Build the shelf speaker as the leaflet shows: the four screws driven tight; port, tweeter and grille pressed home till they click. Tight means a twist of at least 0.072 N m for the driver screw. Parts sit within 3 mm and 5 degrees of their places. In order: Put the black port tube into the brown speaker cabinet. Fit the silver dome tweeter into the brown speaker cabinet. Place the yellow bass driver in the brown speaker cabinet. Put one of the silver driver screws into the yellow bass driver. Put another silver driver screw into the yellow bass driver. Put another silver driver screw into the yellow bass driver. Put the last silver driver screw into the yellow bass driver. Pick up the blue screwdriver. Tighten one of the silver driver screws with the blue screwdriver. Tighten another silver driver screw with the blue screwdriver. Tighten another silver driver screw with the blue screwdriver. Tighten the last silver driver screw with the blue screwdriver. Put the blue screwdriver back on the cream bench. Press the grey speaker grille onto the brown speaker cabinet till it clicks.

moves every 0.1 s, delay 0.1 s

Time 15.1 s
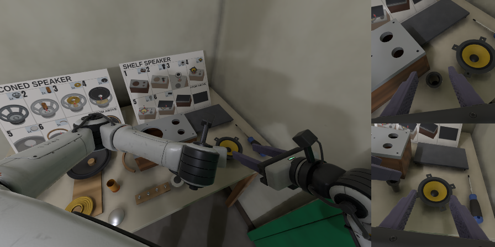C545 R547604316471564571593500538067e595606215 L512612323508577564599499489063e439577311 E518546

L501515504499499500500e498490505
L500508502
hold
hold
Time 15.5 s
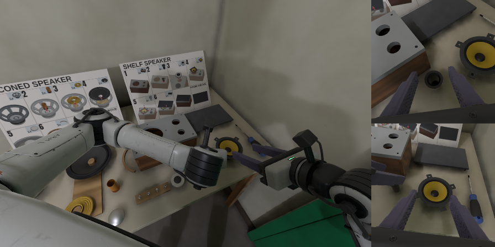C545 R547604316471564571593500538067e596606215 L512618325506577564600500491063e440573313 E518546

L500500500
L500501500
L500504501e499497501
L500507503e498496502
L499509504e499495502
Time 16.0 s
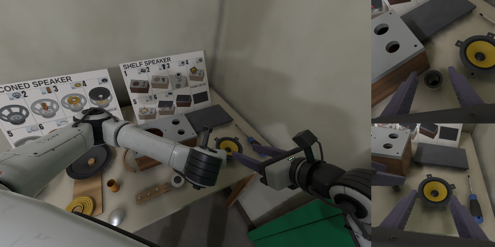C545 R548605316471564571593500538067e596606215 L512619325506577563600500491063e440573313 E518546

L499509503499500500500e498494503
L500506502e499493503
L500505501e500494502
L500503500
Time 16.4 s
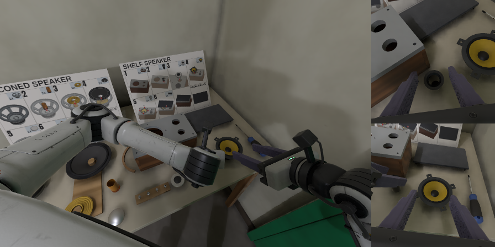C545 R548604316471564571593500538067e596606215 L512622326506578563600500491063e439570314 E518546

hold
hold
L500500500500500500470
hold
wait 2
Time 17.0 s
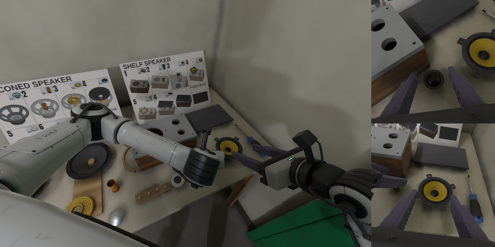C545 R548605316471564571593500538067e596606215 L512623326506578563600500491061e439570315 E518546

hold
hold
L500495500e502495502
L500487500500501500500e503484506
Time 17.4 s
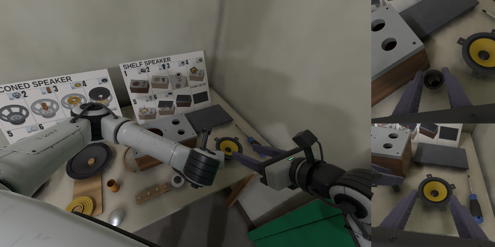C545 R548605316471564571593500538067e596606215 L512623326506578563600500491040e439570315 E518546

L500477501500504500490e499470510
L499468502500508500500e491458512
L498460504500512500500e483449510
L496456505499514501500e474455505
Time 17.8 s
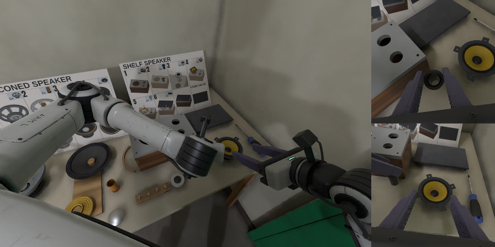C545 R547604316471564571593500538067e596606215 L512611327512577563598500482040e438557319 E518546

L493455508499514501500e466466499
L489458513500514500500e457473494
L483467519500514499500e448485488
L477481524500514500500e443498481
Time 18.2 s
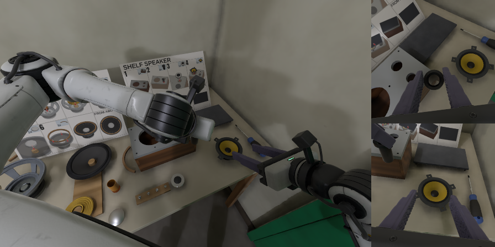C545 R547605316471564571593500538067e595606214 L508592332525578558592500461040e423541319 E518546

L476493526500512500500e449501479
L479500523500509500500
L485505516501506500500
L492509508
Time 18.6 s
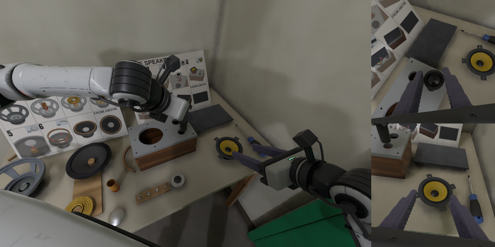C545 R548604316471564571593500538067e596606215 L498589342534578553584500446040e401540310 E518546

L497509503
L499505501
hold
hold
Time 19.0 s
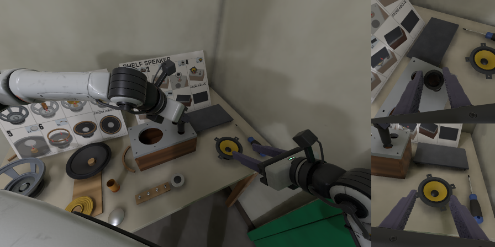C545 R548604316471564571593500538067e596606215 L497592343534577553584500445040e398542308 E518546

hold
L500504500
L501508500499500500500
L501508500
L500506500
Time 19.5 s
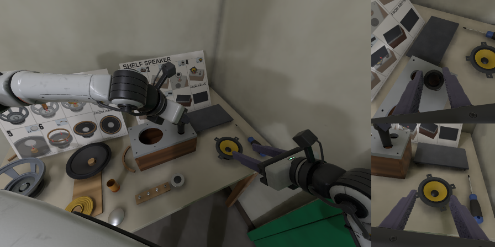C545 R548604316471564571593500538067e596606215 L497594343534578553584500445040e398543308 E518546

L500505500
L500505500
L500504500
hold
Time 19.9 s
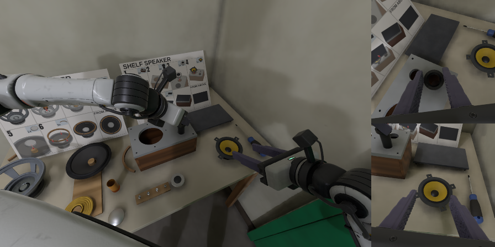C545 R548604316471564571593500538067e596606215 L497596343534578553584500446040e398544308 E518546

hold
hold
L500506500
L500513500
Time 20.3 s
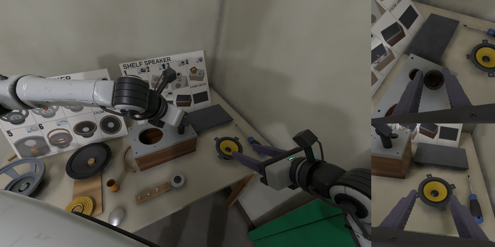C545 R548604316471564571593500538067e596606215 L497597343534578553584500445040e398544308 E518546

L500515500
L500515500
L500515500
L500514499
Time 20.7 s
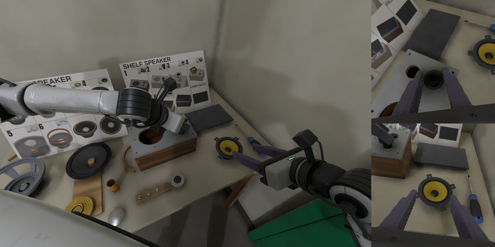C545 R548604316471564571593500538067e596606215 L497604343534578552584500445040e398547307 E518546

L500511499
L500507500
L500505500
L500505500
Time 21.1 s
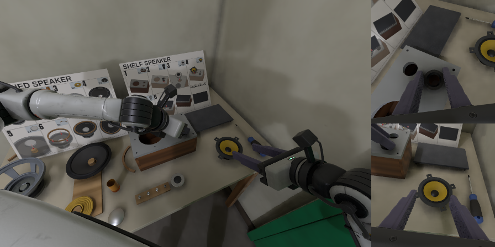C545 R548604316471564571593500538067e596606215 L497608343534578553584500445040e398550307 E518546

L500505500
hold
hold
L500501500e501496501
L500498500
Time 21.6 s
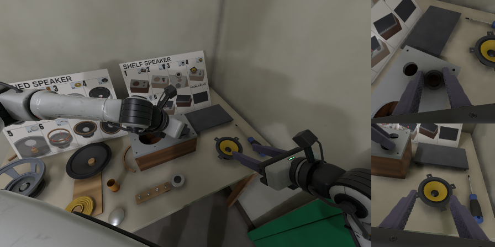C545 R548604316471564571593500538067e596606215 L497608343535577553584500445040e398550307 E518546

hold
L500497499
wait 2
L500497500500500500515
L500497500500500500512
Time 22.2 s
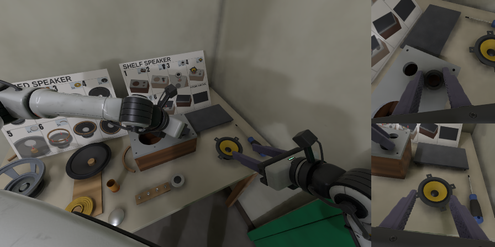C545 R548605316471564571593500538067e596606215 L497608343534578552584500445040e399549307 E518546

hold
hold
hold
L499501499500500500500
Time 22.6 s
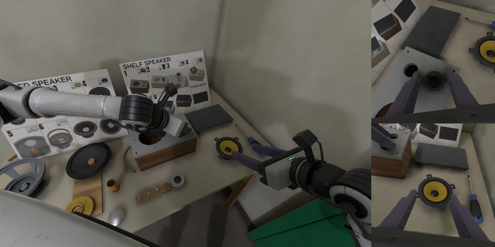C545 R548604316471564571593500538067e596606215 L497607343534578552584500445052e399548308 E518546

hold
L499497498
L498491496
L496483494
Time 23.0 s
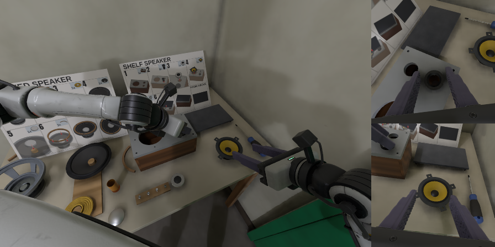C545 R548605316471564571593500538067e596606215 L496606342534578552584500445052e398548307 E518546

L495480494
L497487496
hold
hold
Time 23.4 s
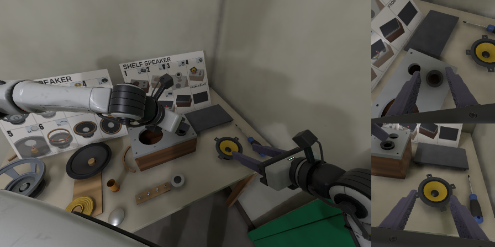C545 R548605316471564571593500538067e596606215 L495599341534578553584500445052e397545306 E518546

hold
R488503497499495499500 L495492496500502500508
R475506494499489498500 L488483494500505500500
R466508492498484498500 L477477500500507500500
R462510491497482498500 L468475507500509499500
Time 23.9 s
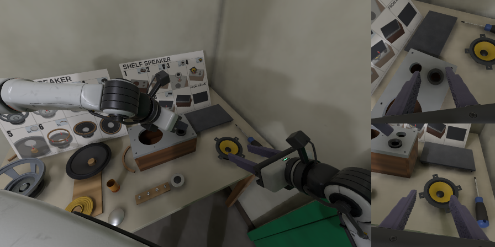C545 R542606315466565568589499545067e595606216 L492596339536578551582500442052e393544304 E518546

R460511491497482498500 L463474511500510499500
R460510490498481497500 L460473513500511500500
R461510489498481497500 L460473514501511500500
R461510489497482498500 L461474514501511500500
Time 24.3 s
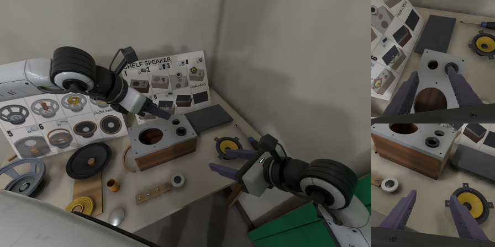C545 R525610311452569554573498568067e594605223 L477584343544577546572500431060e377540287 E518546

R461510489497482498500 L462475513500511500500
R462510490497481497500e484500523 L464477512500510500500
R463512490497481497500 L469480510500509500500
R464514490497482498500 L475483508500507500500
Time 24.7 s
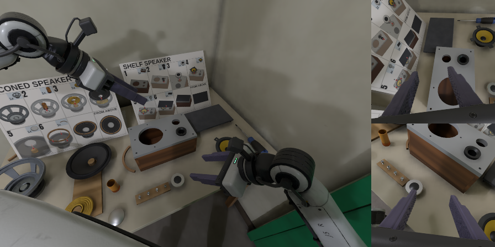C545 R508615306442573536551498586067e588605233 L460573349551577539561500420060e370539275 E518546

R469517493498485499500 L481488506500505500500
R476519496499490499500 L487492504500503500500
R485518499500495499500 L494496502500502501500
R493515501 L498499501
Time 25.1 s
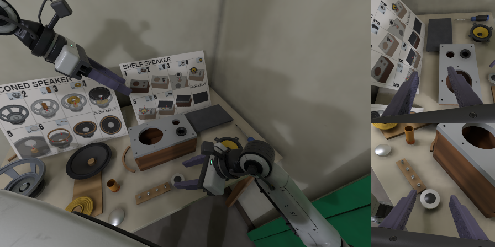C545 R494622303438576520531500595067e582605240 L451567352555576534554499416060e369538273 E518546

R497509500
hold
hold
hold
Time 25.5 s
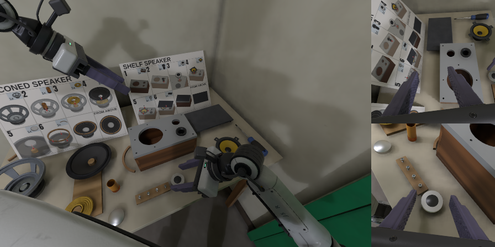C545 R492627303438576519529500596067e581605239 L450566352554577534553500415060e369538273 E518546

R497504502499500500500
R493509503
R494508502
R498505500
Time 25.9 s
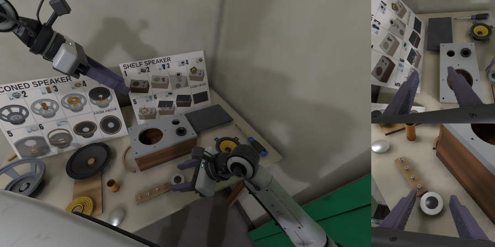C545 R490629303438576518529501596067e579606240 L450567352554577534553500415060e370538273 E518546

R501503500
hold
R500500500
R500500500500500500473
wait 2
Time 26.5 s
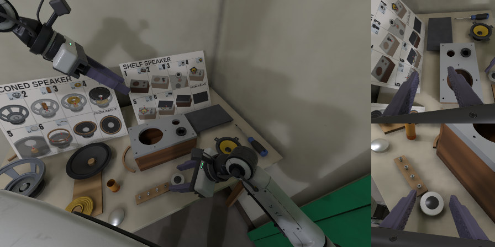C545 R490630303438576519529500596067e579606239 L450567352554577534553500415060e369538273 E518546

hold
hold
hold
R500498500
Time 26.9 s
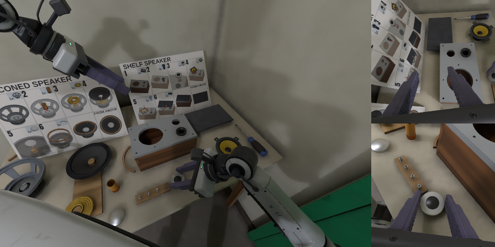C545 R490630303438576519529500596048e579606239 L450567352554577534553500415060e369538273 E518546

R500491500
R500481501500501500500
R500470503500504500500e495496511
R500461506500506500500e492494516
